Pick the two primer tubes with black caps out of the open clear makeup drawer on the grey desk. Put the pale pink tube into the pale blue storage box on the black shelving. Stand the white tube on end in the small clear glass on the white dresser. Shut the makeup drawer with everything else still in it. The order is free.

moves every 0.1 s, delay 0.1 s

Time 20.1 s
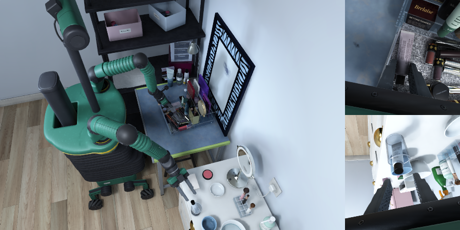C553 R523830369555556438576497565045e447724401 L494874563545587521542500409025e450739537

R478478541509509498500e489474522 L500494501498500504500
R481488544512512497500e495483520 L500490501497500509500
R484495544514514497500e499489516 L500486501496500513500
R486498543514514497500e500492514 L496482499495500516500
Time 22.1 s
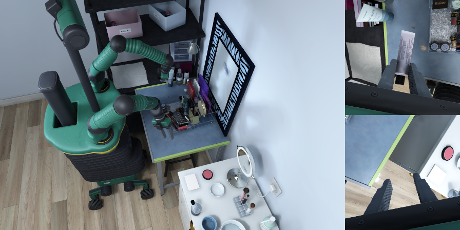C553 R492826459530592475582462457045e445708427 L479807571482591538500539408025e424706533

R485512551514513497500e516510517 L492462514512512511500
R486513551515513497500e516511519 L492462513512513511500
R486514551515513496500e517513522 L492462513511513511500
R485515551515513496500e517516525 L492462514511513511500
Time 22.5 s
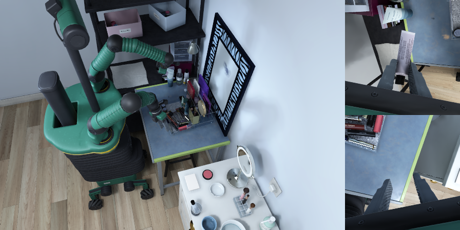C553 R486832481531594488570469435045e452712434 L476792577478580555477551417025e420703531

R485516552514514496500e518519528 L492463515511512511500
R486516553515513496500e517521530 L493465516512512511500
R486516552515513496500e515523531 L493467517512513511500
R486516551514513496500e515526532 L493468516511513511500
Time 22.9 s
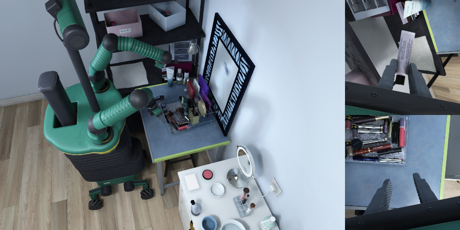C553 R480839502535594501553481418045e459720447 L473777583478567571455557432025e416701530

R487519548514512496500 L493468516511512510500
R490522543513511496500 L493469517511512510500
R494526532509508498500 L493471518511512511500
R498529521506505498500 L493472518512512511500
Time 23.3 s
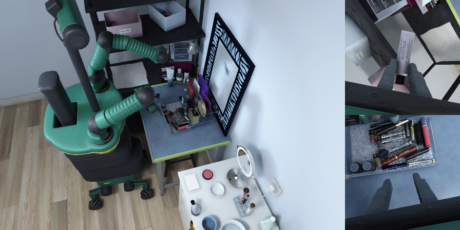C553 R475848523541591511536495407045e465732461 L471764590483552584435558451025e410697530

R501531510 L493474518512512511500
R503532504502500499500 L493475518511513510500
R504533501 L493476519511512510500
R504531501 L493477520511512510500
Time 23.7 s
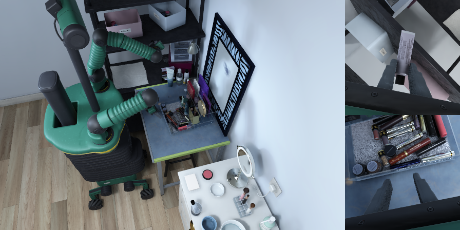C553 R475861529543589514532500405045e468745469 L468753598493536593419552473025e402694532

R504525500 L494479520511512511500
R503518499 L494480521511512511500
R501509499 L493481521511512510500
L493482521511513510500
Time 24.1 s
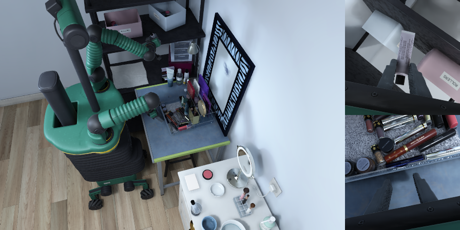C553 R477873530543589514532500405045e469754472 L466745607505520598409541496025e394692536

L493482521511513510500
L493483521511512510500
L494483521510512510500
L495483521510512510500
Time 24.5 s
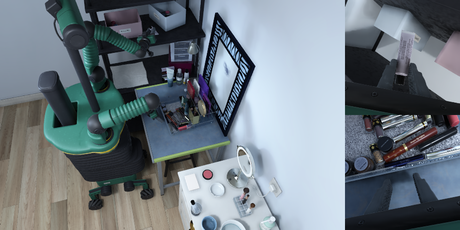C553 R477874530543589514532500405045e469755472 L463738617521507597405525519025e384690541

L494483520511513510500
L494484518511512510500
L494486514508510508500
L496490509506507505500
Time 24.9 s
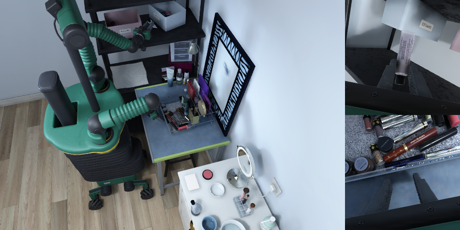C553 R477874530543589515532500405045e469755472 L462732626538497592408507538025e372690545

L498494504
hold
L499498498500500500500
L499498497
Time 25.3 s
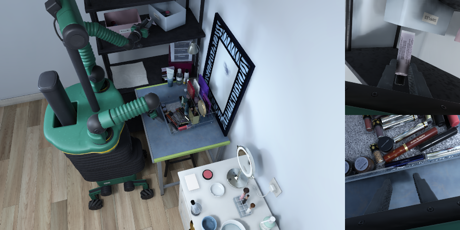C553 R477874530543589514532500405045e469755472 L461729629544495590410500544025e368691546

hold
hold
hold
L500498498
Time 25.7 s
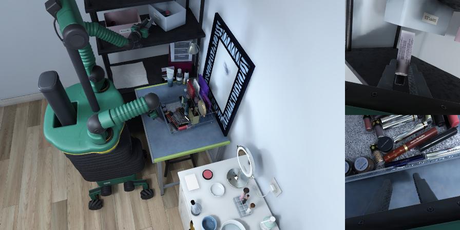C553 R477874530543589515532500405045e469755472 L461729629544495590410500544025e368691546

R499499498 L500497497
L499497497
hold
hold
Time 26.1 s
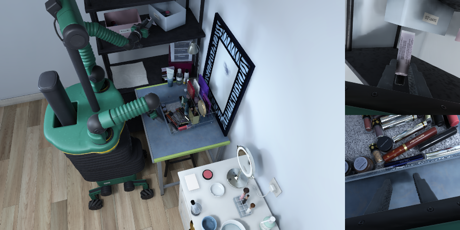C553 R477874529543589515532500405045e469755471 L461729629544495590410500544025e368691546

hold
R504498500 L504497505501499500500
R509498501500501500500 L509495514502498499500
R511498501 L517493525502497499500
R512498502 L523491534503497499500
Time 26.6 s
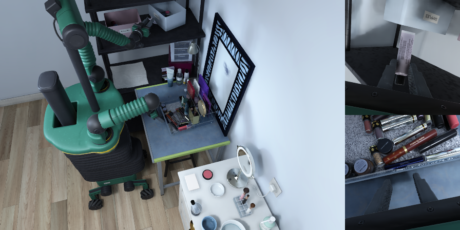C553 R478873530543589514532500405045e469755471 L463729632543494590410500543025e373690545

R514498503 L526490539504496499500
R518498504 L527490541504496499500
R522498506e502505497 L525493541502496499500
R524498507 L522497538500497500500
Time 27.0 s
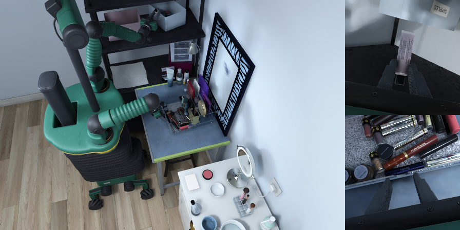C553 R484873531542589514532500405044e469755471 L474725648537489592407499537025e396692543

R524498507 L518503534496498501500e537515505
R524498507 L513509531493499502500e528514507
R524498507 L510513529491500503500e522512510
R524498507 L509515529490501504500e520512512
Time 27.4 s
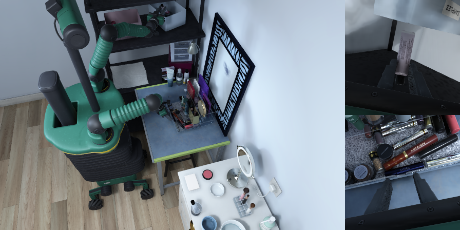C553 R494873535542589514532500405045e470756470 L482727664534493594406500534025e412698546

R524498507 L508515526489500504500e519512512
R524499507 L507515523489500504500e518513511
R524499507 L505514518488500504500e518514507
R523498506 L504514513488500504500e518514505
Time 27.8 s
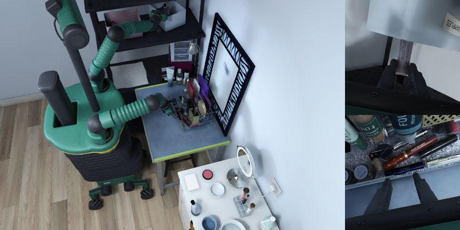C553 R504873538542589514532500405045e470759471 L486735676534510594406500534025e420703550

R517497505 L504511509490500504500e508508511
R510498502 L504510507491501504500e494501523
R506499501 L502511507490501503500
R506498502 L502512509489501504500
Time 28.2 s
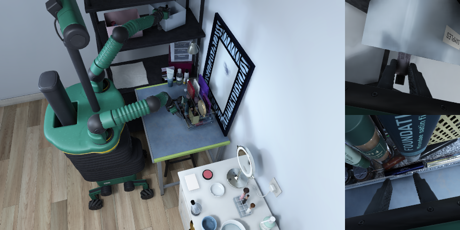C553 R512873540542589514532500405045e470762472 L489741681533526591406499534025e423707555

R507498502 L503513510487500505500
R507499501 L504515510486500505500
R506499501 L504516509487501505500
R504498500 L504513507489501504500
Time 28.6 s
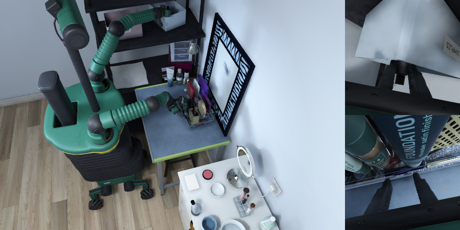C553 R514873541543589514532500405045e470763473 L490747686530544585406500533025e416708571

R501497499 L502508504492501503500
R496496497 L501504501495501501500
R488493494 L501500499499501500513
R479486492
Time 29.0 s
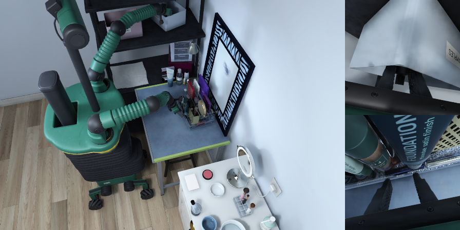C553 R514873541543589514532500405045e470762473 L491752689529556578406500534025e416713580

R474477490
R475467491 L498497498500500500500
R478460493e497469489
R482460493
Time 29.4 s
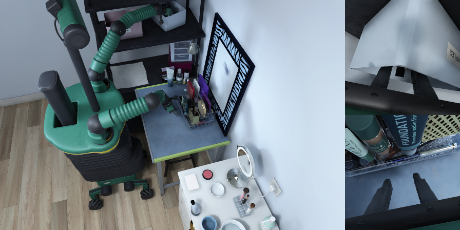C553 R505864538543589515532500405045e469751470 L491752689529556578406500535038e416713580

R485465494
R488474495
R492483497
R496492498
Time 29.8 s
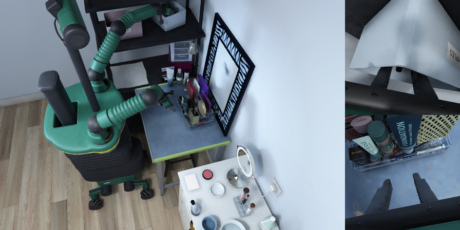C553 R499850536543589514531500405045e467740465 L491752689529556578406500535038e416714580

L499498498
hold
R499498499
L498496497501500500500
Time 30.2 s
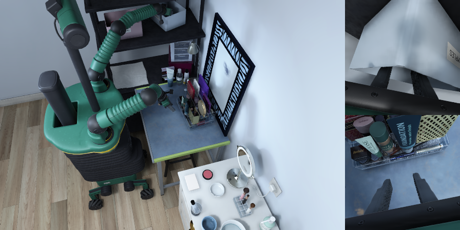C553 R498849536543589514531500405045e467738465 L491752689529556578406500535038e416713580

L497492494505500498500
L496486490510500496500
L494479486514500495500
L493475483517500494500
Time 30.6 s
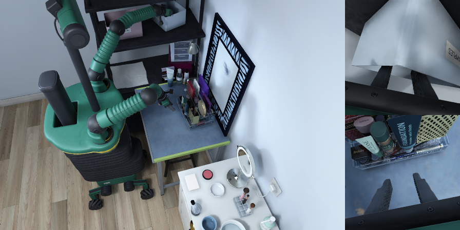C553 R498848536543589514531500405045e467738465 L491750688530549582406500535038e416710575

L493477483515499494500e514492460
L495481485513499495500e516499466
L494483487512499495500e513501472
L492483485512499495500e502496480
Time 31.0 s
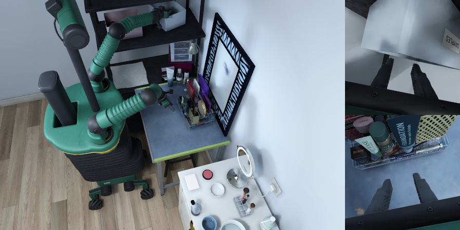C553 R498848536543589514531500405045e467738465 L488741681533528590406500535038e420705558

L490481480513500495500
L488483470511500496500
L485488459507500497500
L483493451
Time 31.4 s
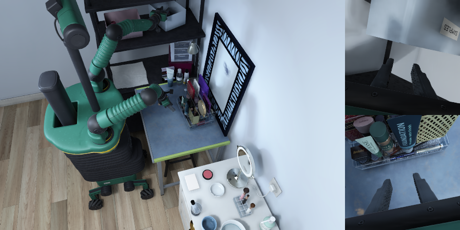C553 R498848536543589514531500405045e467738465 L485735673534511593406500535038e415700551

L480495447
L479496447
L479497448
L480497450
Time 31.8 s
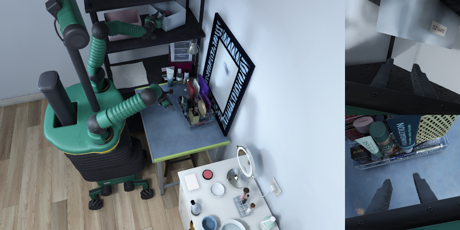C553 R498848536543589514531500405045e467738465 L477733651535508593406500535038e398693544

L481497453
L485497463
L489498475
L494499487
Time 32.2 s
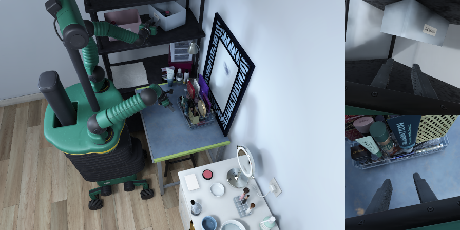C553 R498848536543589514531500405045e467738465 L471733634535508593406500535038e382690543

hold
hold
L499498499
hold
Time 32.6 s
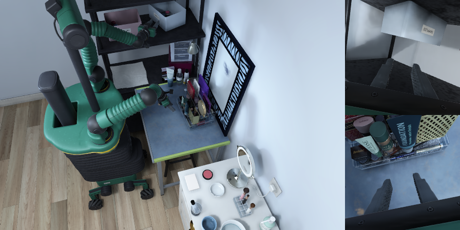C553 R498848536543589514531500405045e467738465 L469733629534508593406500535038e380690544

hold
hold
hold
hold
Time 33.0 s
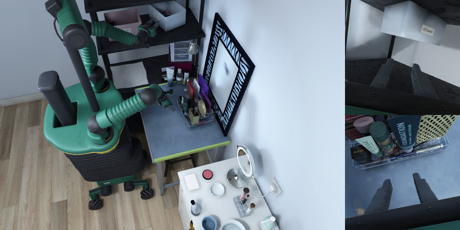C553 R498848536543589514531500405045e467738465 L469733629534508594406500534038e380690544

hold
hold
hold
hold
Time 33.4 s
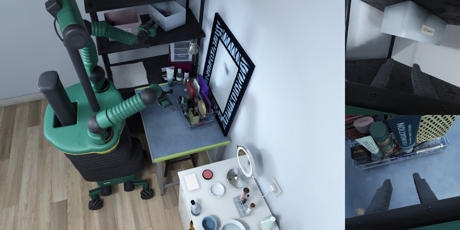C553 R498848536543589514531500405045e467738465 L469733629534508594406500534038e380690544

done
